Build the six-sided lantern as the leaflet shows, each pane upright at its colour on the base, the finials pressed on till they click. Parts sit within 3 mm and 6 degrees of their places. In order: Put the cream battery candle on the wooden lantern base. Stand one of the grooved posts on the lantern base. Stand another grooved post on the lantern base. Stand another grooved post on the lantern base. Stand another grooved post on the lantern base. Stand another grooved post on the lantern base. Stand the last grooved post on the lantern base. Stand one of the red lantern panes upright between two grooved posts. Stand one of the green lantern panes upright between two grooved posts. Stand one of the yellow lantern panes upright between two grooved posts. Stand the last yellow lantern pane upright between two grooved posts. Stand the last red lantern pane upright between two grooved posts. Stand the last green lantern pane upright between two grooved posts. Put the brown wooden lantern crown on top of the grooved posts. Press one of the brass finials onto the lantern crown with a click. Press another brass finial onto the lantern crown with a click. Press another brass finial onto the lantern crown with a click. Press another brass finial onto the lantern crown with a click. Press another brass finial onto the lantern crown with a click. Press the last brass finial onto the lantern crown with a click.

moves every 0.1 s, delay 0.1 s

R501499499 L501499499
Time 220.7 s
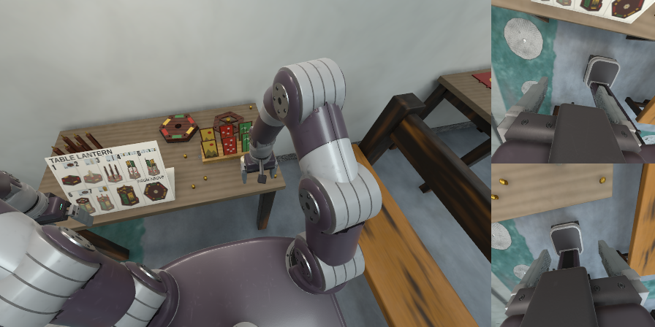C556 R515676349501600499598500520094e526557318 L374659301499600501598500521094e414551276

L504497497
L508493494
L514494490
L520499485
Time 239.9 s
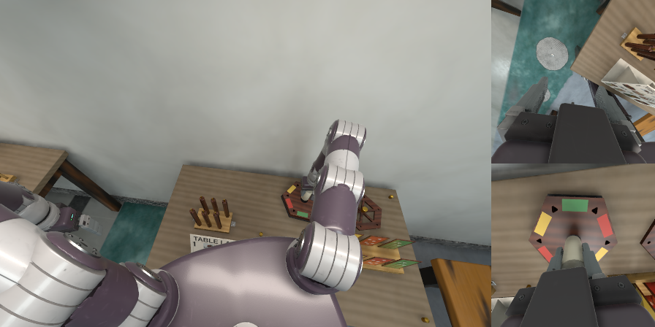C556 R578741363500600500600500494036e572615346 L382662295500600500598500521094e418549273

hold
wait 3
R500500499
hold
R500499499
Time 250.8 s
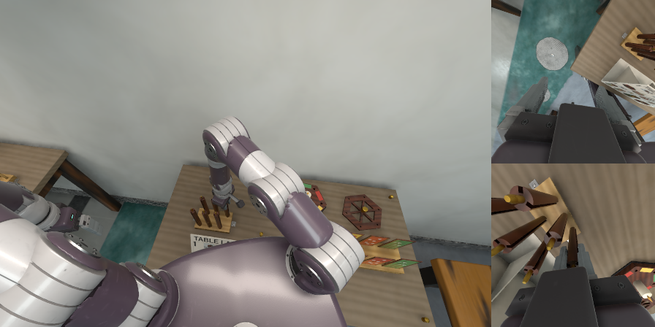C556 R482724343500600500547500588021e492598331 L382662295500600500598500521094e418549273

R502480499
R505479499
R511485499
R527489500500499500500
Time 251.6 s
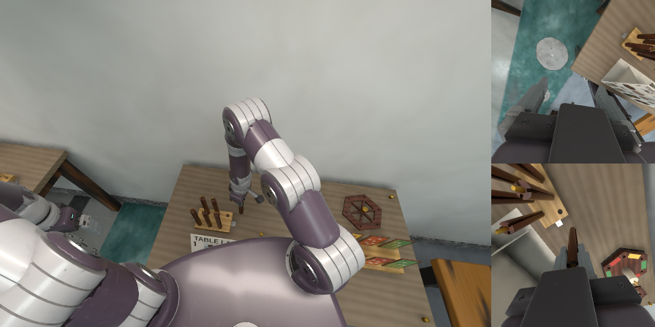C556 R502714343499600501544500590021e504587335 L382662295500600500598500521094e418549273

R563496503500497499500
R564496502500497498500
R564496501500497498500
R564497502501497499500
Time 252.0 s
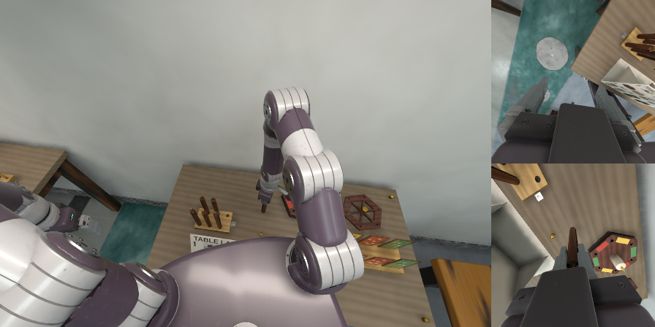C556 R528713343499600500540500592021e526585342 L382662295500600500598500521094e418549273

R565497501500497499500
R565497502500497499500
R564497503500497499500
R563497505500497499500
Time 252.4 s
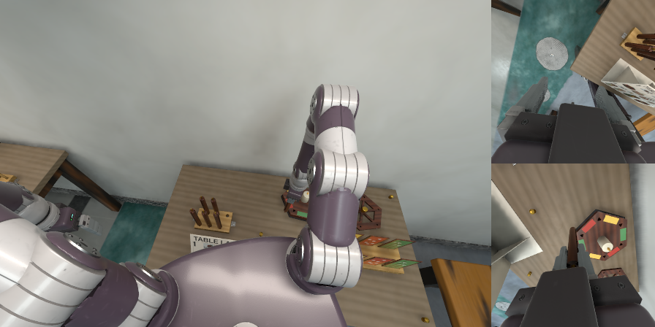C556 R554712344498600500536500593021e552584343 L382662295500600500598500521094e418549273

R563496507500497498500
R563495510500497499500
R563495515500497499500
R557497523501498500500
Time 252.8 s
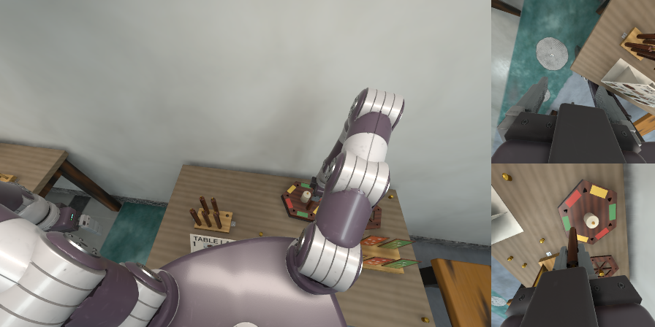C556 R580711347500600499531501595021e573584338 L382662295500600500598500521094e418549273

R548501525501498500500
R533507520
R518512512501499499500
R507509504
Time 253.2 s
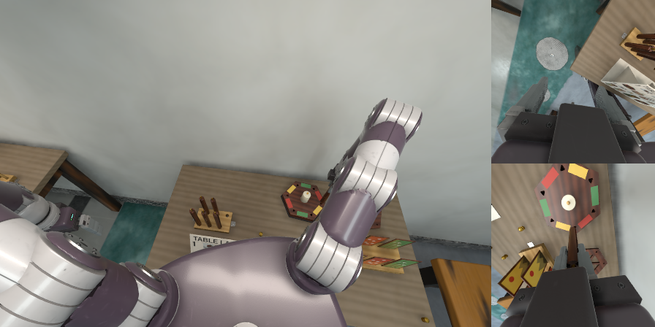C556 R597713356499600500529500596021e583589335 L382662295500600500598500521094e417549273

hold
R499499499
hold
hold
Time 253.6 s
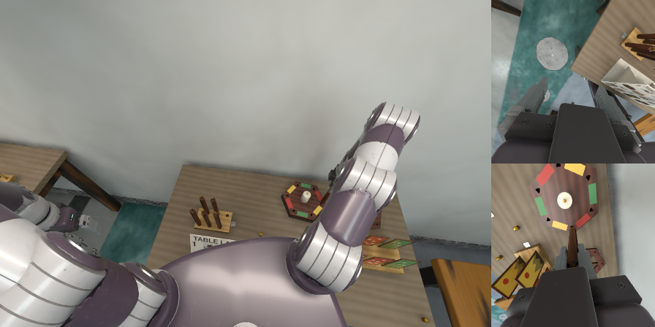C556 R598715357500600501529499596021e585591335 L382662295500600500598500521094e418549273

hold
hold
R499499499
hold
R499499499
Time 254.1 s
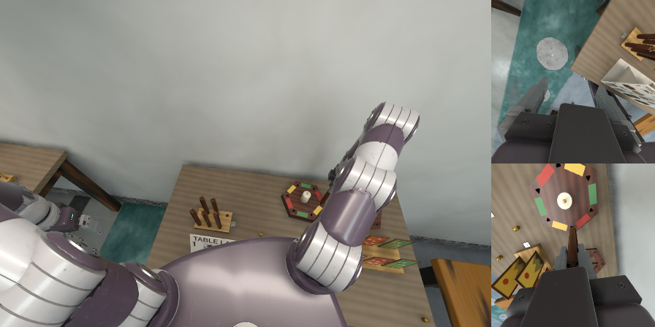C556 R598715357500600501529499596021e584592335 L382662295500600500598500521094e417549273

hold
hold
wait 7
R499500498
R498501497
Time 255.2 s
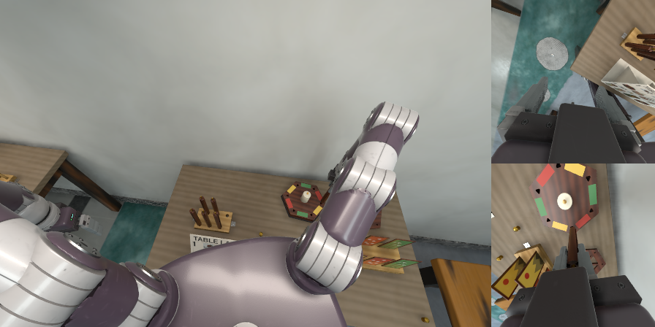C556 R598715357500600501529499596021e584592335 L382662295500600500598500521094e417549273

R499503497
R500505498
R500506499
R500505500
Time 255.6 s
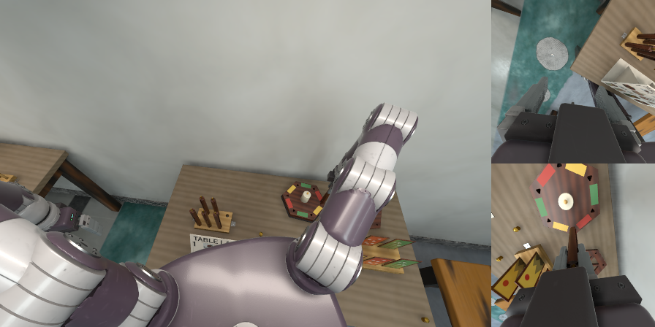C556 R597716356500600501529500596021e585593336 L382662295500600500598500521094e418549273

R500503499
hold
hold
hold
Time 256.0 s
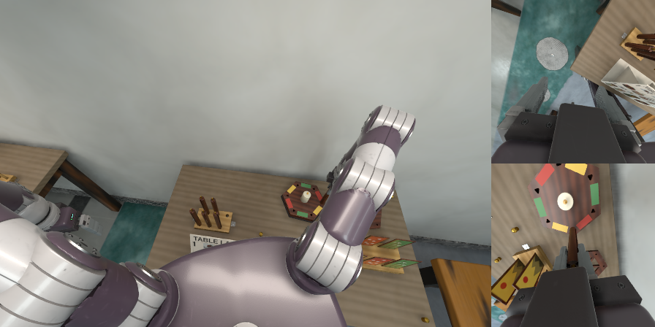C556 R597718356500600501529500596021e585595336 L382662295500600500598500521094e417549273

hold
R499506499
R499512500
R500509499
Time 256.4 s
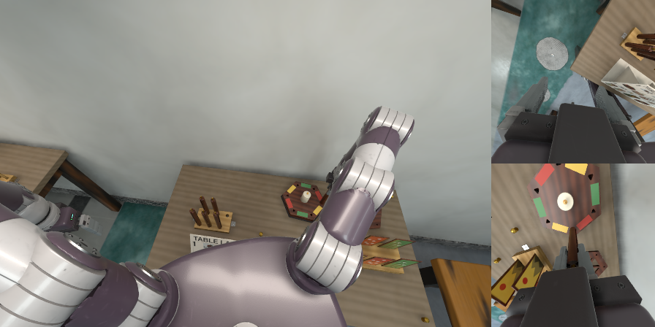C556 R597720356500600501529500596021e585596336 L382662295500600500598500521094e417549273

hold
hold
hold
R500501499500500500513
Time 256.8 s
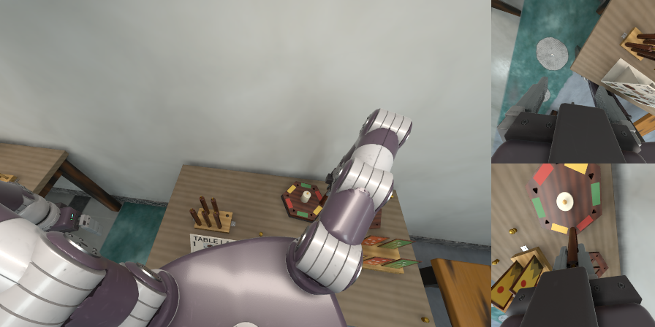C556 R597721356500600501529499596021e585598337 L382662295500600500598500521094e418549273

hold
hold
hold
hold
